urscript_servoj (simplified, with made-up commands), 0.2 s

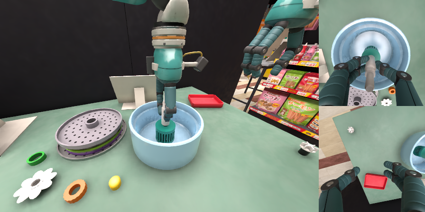R joints 72 87 -49 115 97 -92 -44, 419 -330 195, 0 0 -100, -1 100 0, 55, tips 0 -36 146, 12 35 147, -12 35 147. L joints 99 22 -79 89 -94 83 -96, 415 -76 98, 0 -1 -100, -100 7 0, 11, tips 0 14 144, 12 -14 146, -12 -14 146. Torso joints 459. Base. Head -11 30. Camera 195 -17 250, 85 -16 -50, -19 -98 0
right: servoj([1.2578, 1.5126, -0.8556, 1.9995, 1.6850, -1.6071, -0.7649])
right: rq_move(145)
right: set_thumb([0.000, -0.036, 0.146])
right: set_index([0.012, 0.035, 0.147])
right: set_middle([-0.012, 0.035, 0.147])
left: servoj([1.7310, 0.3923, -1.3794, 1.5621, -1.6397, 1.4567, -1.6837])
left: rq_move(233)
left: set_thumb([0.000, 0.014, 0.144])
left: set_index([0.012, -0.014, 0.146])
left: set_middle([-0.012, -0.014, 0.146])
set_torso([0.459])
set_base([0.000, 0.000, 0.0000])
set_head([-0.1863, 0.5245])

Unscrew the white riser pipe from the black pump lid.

right: servoj([1.2577, 1.5130, -0.8556, 2.0003, 1.6851, -1.6070, -0.7643])
right: rq_move(144)
right: set_thumb([0.000, -0.037, 0.146])
right: set_index([0.012, 0.036, 0.147])
left: servoj([1.7262, 0.3884, -1.3694, 1.5624, -1.6482, 1.4676, -1.2358])
left: rq_move(255)
left: set_thumb([0.000, -0.009, 0.132])
left: set_index([0.012, 0.007, 0.137])
left: set_middle([-0.012, 0.006, 0.138])
set_head([-0.1840, 0.5237])
